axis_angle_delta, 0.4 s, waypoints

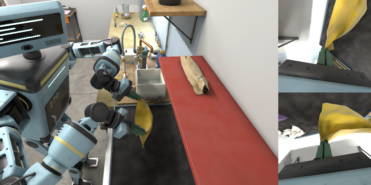R 568 -218 185, 76 12 -64, -16 99 0, 2. L 536 -27 193, 80 12 -59, -58 -9 -81, 2. Base. Camera 590 -599 746, -6 74 -67, 100 9 0

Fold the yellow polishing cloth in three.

right position: 0.3 -0.5 6.5; rotation: 0.17 -0.98 -0.01 1.6; gripper: 0.0
left position: 0.3 -0.5 6.2; rotation: 0.08 -0.98 0.18 2.5; gripper: 0.0
base: 0.0 0.0 0.0
